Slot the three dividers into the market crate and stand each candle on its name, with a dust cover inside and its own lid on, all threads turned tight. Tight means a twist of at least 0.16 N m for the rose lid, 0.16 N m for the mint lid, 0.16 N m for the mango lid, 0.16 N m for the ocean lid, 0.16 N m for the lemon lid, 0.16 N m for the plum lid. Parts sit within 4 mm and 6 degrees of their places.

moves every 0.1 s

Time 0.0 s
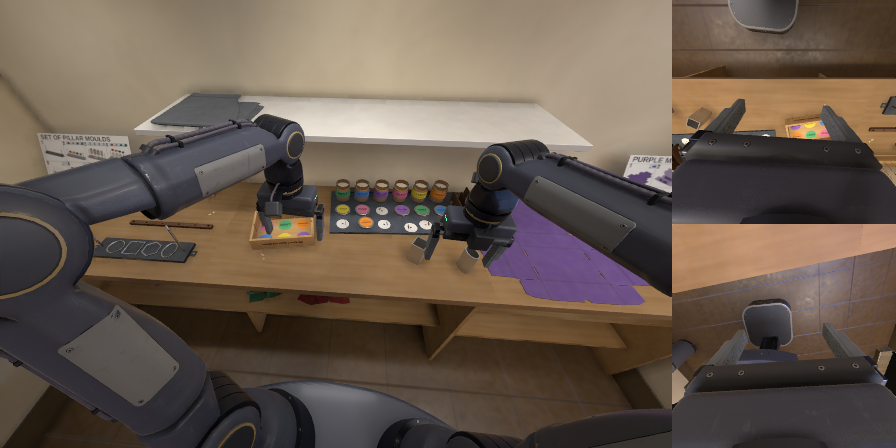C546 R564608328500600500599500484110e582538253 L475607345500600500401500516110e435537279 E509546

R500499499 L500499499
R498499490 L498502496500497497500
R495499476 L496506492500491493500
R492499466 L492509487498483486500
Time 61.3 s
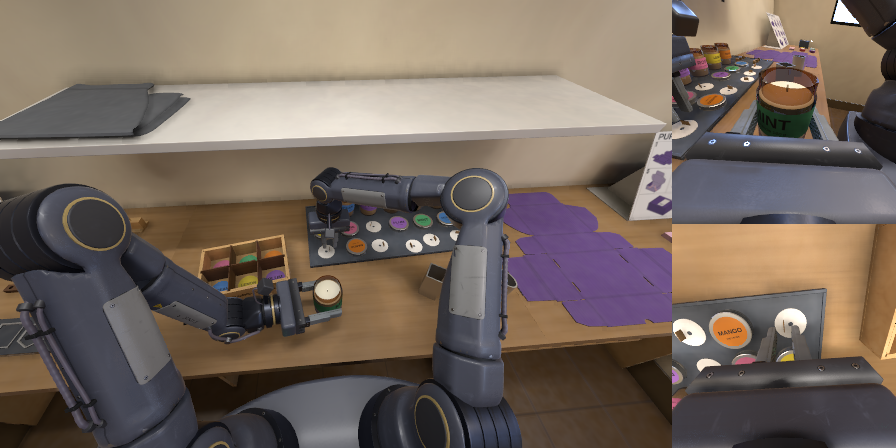C547 R494650368500600500401500486020e558569327 L500634317595514528529500404066e425550292 E492546

R500503499
R500507499
R500509499500500499500
R500509499
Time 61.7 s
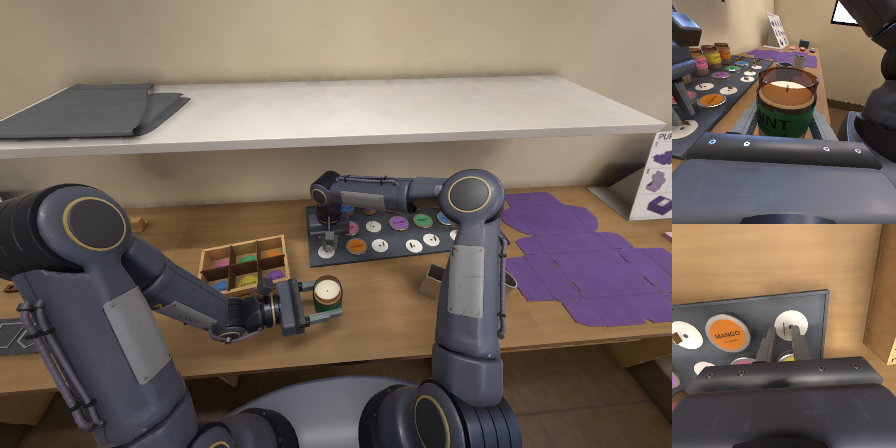C547 R494653368500600500401500486020e558570328 L500634317595514528529500404066e425550292 E492546

R500507499
R501505500
R501503500
hold
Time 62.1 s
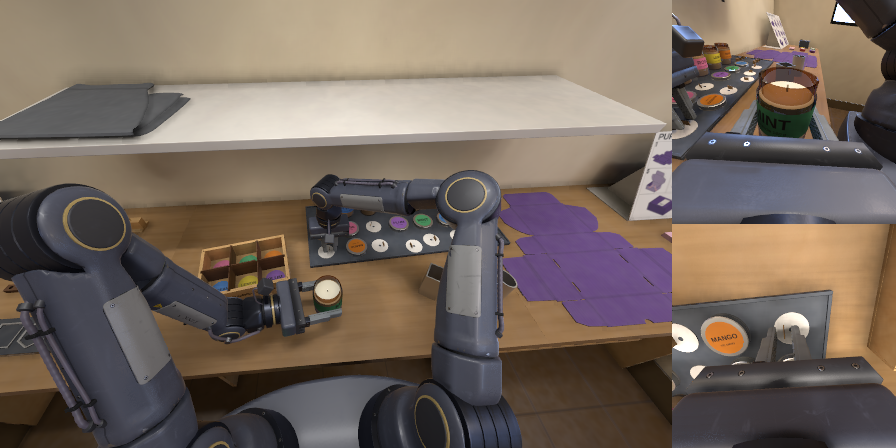C547 R494655368500600500401500486020e557571329 L500634317595514528529500404066e425550292 E492546

hold
R500499499500500500480
hold
hold
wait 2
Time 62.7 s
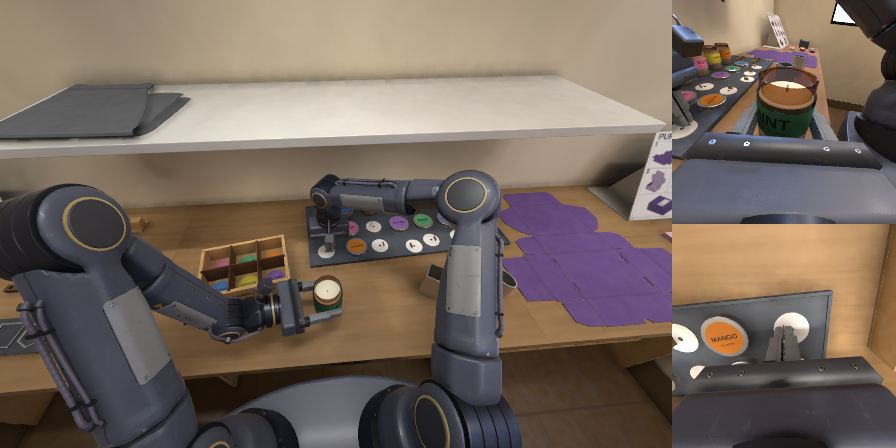C547 R494655368500600500401500486001e557571329 L500634317595514528529500404066e425550292 E492546

hold
R500498499
R500493499
R501487497
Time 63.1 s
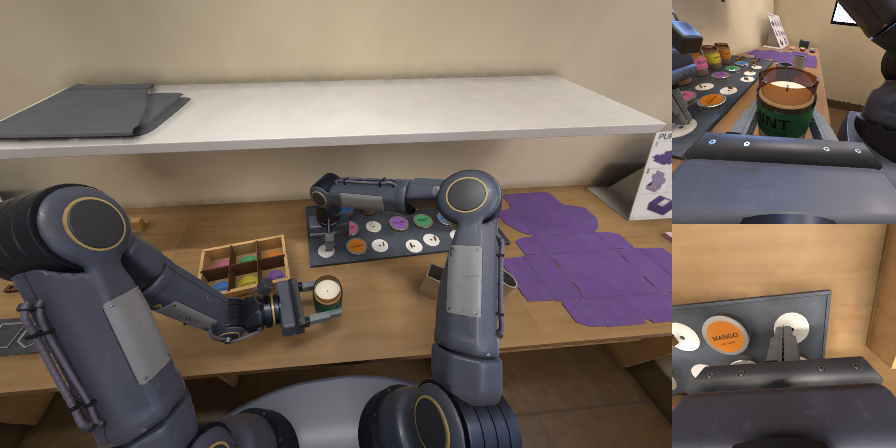C547 R494654368500600500401500486000e557571328 L500634317595514528529500404066e425550292 E492546

R507479487500501501500
R513473476498503501500
R520469465496506501500e525478477
R523471459495507501500
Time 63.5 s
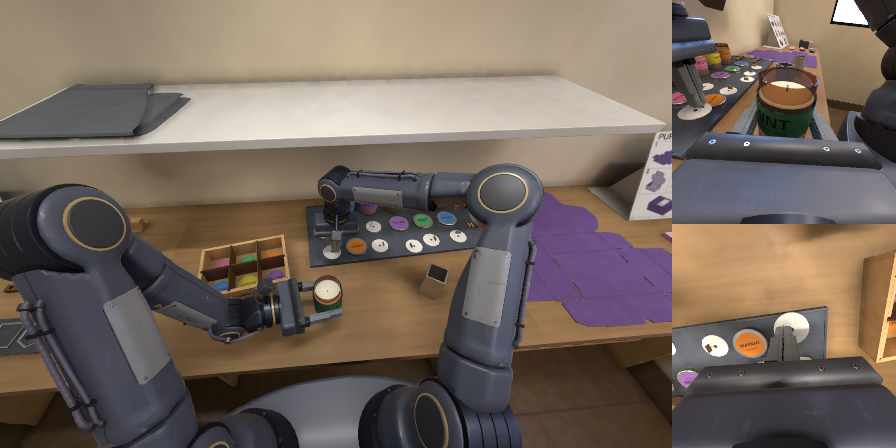C547 R501643357499600497400499492000e564563321 L500634317595514528529500404066e425550292 E492546

R526471456494508500500
R525469455494508500500
R522465457494508500500
R517461459493508500500
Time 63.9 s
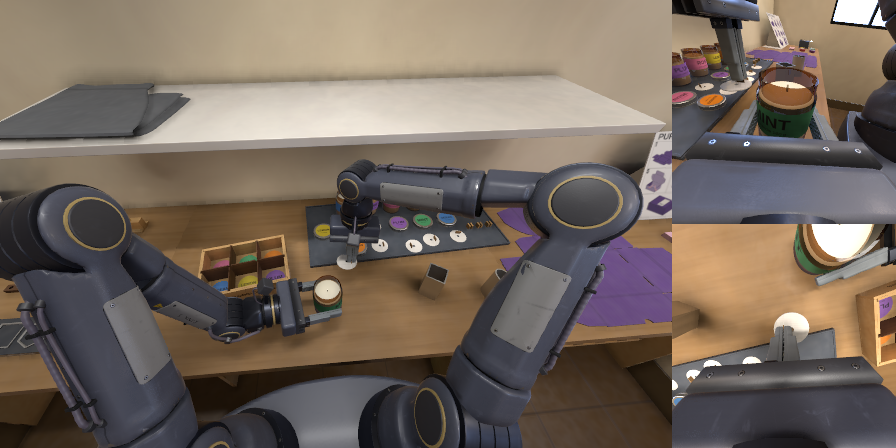C547 R510629339498599489400498504000e574552306 L500634317595514528529500404066e425550292 E492546

R505455463493508500500
R492455467494508500500
R480463465494508500500
R472475462493508500500
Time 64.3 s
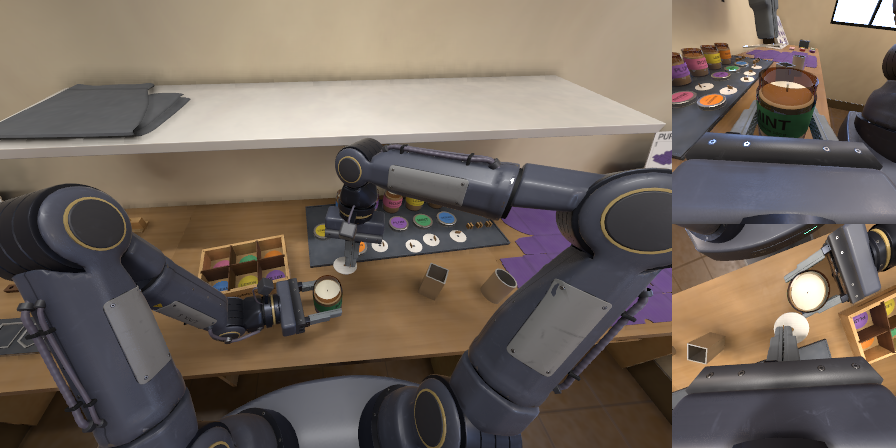C547 R506613325496598481401499516000e575545294 L500634317595514528529500404066e425550292 E492546

R472492465494506500500
R475504472496504500500
R485509484
R495507494
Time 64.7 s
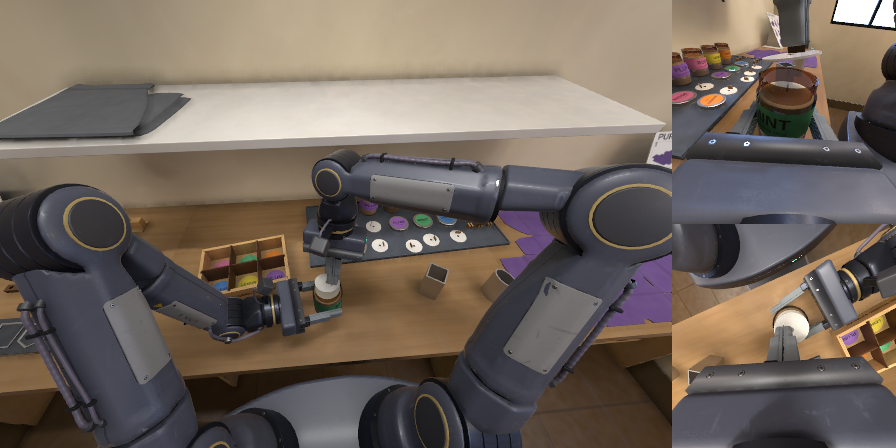C547 R498614315495597477402500521000e571545296 L500634317595514528529500404066e426550292 E492546

hold
hold
hold
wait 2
R500505499
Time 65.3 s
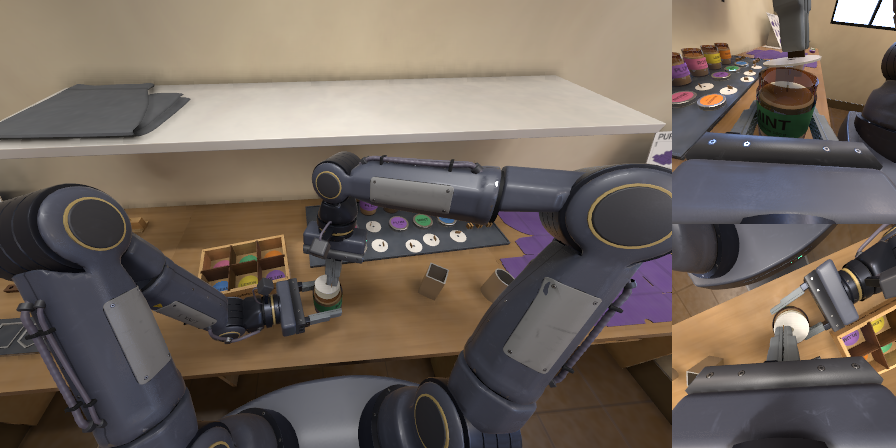C547 R498615315495597476402500521000e571545296 L500634317595514528529500404066e425550292 E492546

R500509499499500500500
R500510500
R501509501
R501508501
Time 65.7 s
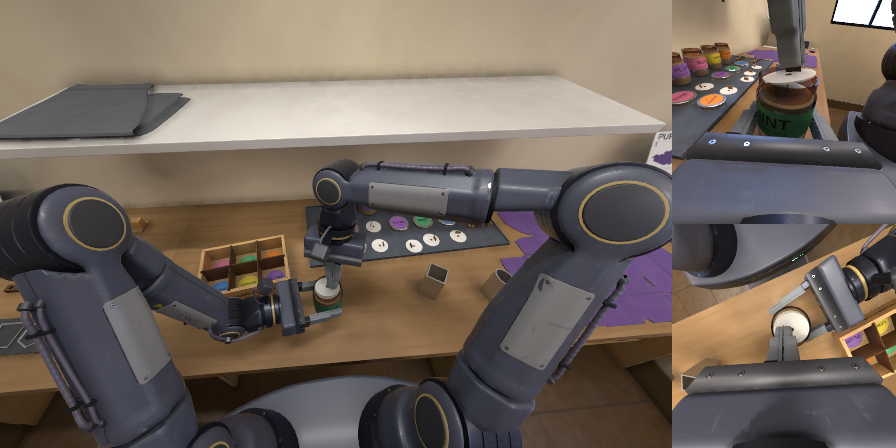C547 R498619316495597475402500521000e571546298 L500634317595514528529500404066e425550292 E492546

R500506500501501500500
R500505499507501499500
R500505498513500497500
R500504497516499496500
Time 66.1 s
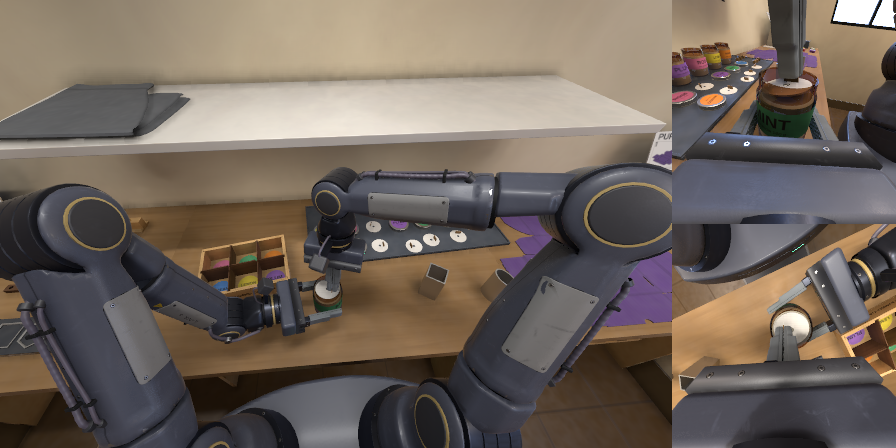C547 R498621316497599485402500521000e570544296 L500634317595514528529500404066e425550292 E492546

R499502497515500497500
R500500498510500499500
hold
R500500500
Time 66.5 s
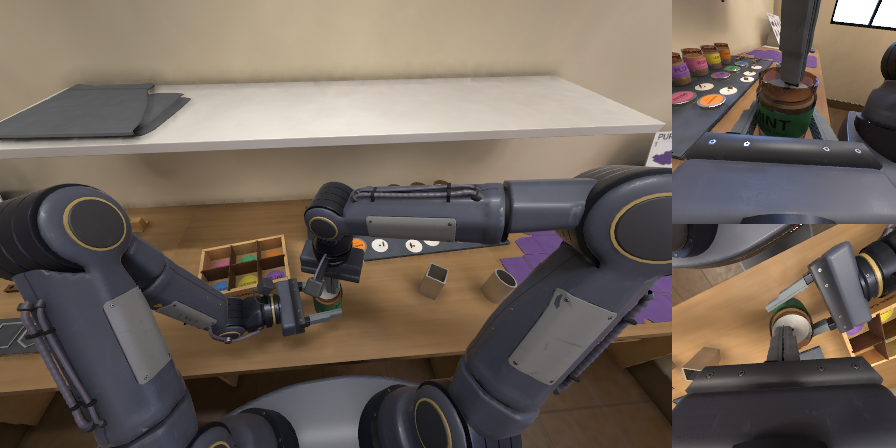C547 R498622315499600499402499521000e569542291 L500634317595514528529500404066e425550292 E492546

hold
R500500499500500500510
R500499498500500500508
hold
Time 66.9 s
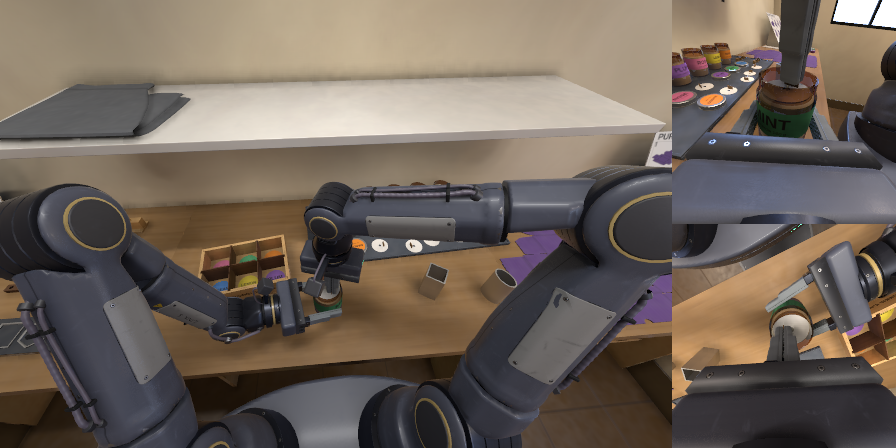C547 R498622315499600499402499521003e569542291 L500634317595514528529500404066e425550292 E492546

R500499499
R500498499
R501490499
R502482501
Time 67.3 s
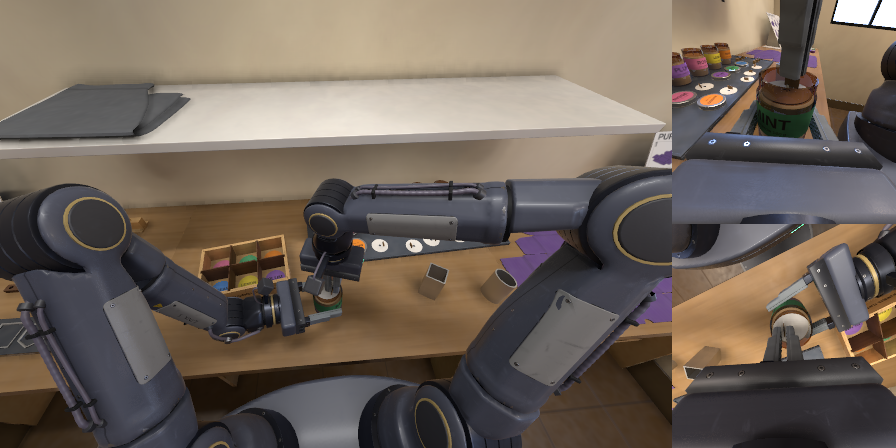C547 R498619315499600499402499521007e570542291 L500634317595514528529500404066e425550292 E492546

R509481509500501499500
R517486518500502499540
R526496527500503500540
R533504533501504500540
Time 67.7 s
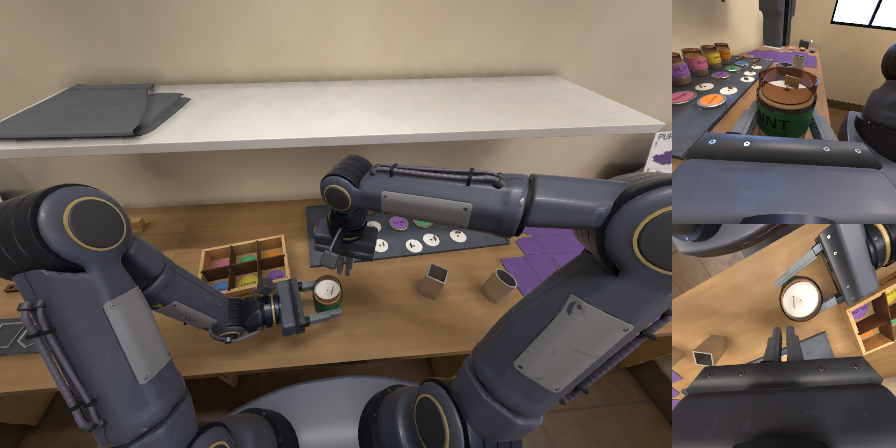C547 R506616324499600499403500524007e572541287 L500634317595514528529500404066e425550292 E492546

R537513535501505500540
R537519535500505500540
R537524535500505500540
R537525534501505499540
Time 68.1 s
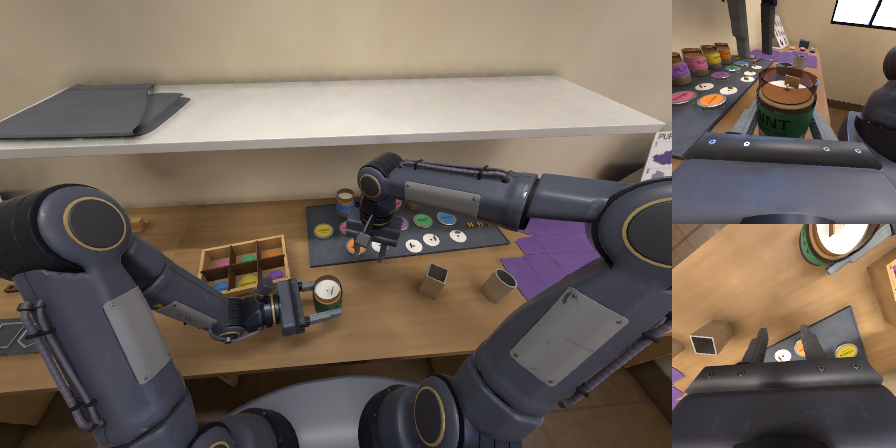C547 R521624340499600499405500531047e577543288 L500634317595514528529500404066e425550292 E492546

R538525535501505499532
R537523535501505500500e512514518
R538521537501505500500
R538518538500505500500
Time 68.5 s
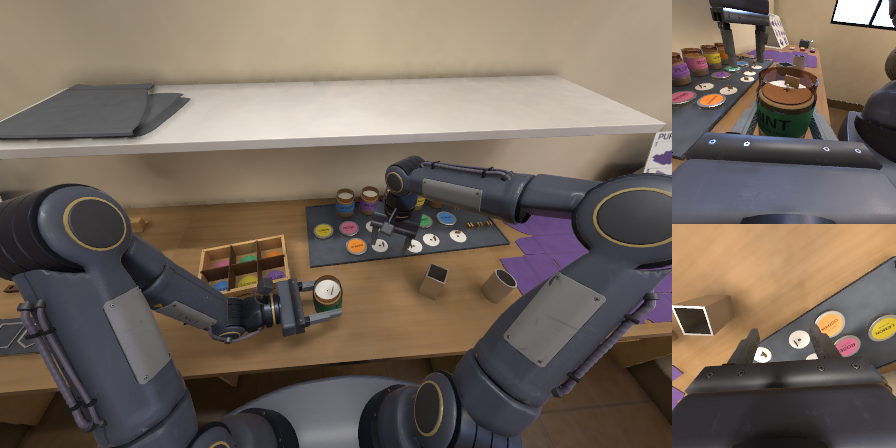C547 R537634355499600499407500538078e581549295 L500634317595514528529500404066e425550292 E492546

R536515538500504500500
R536514539501504499500
R536513540501505499500
R536513541501505499500
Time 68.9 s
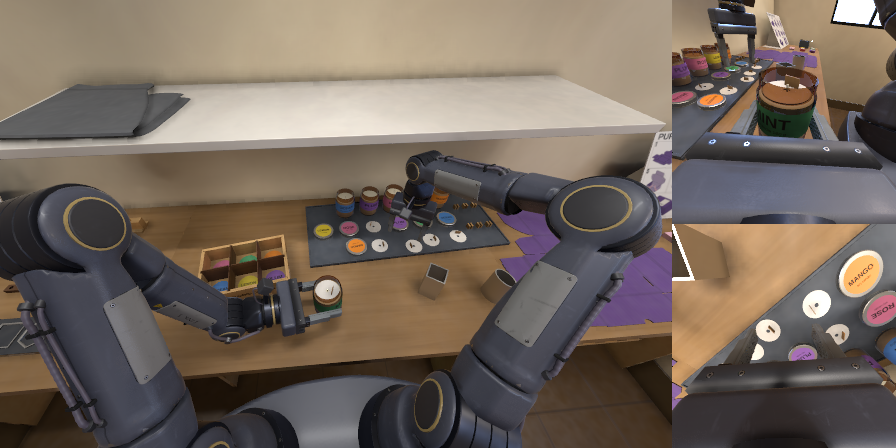C547 R553640373500600499410500544079e584556304 L500634317595514528529500404066e425550292 E492546

R535512541501505500500
R535510541501505500500
R535510541501505500500
R534511540501504499500
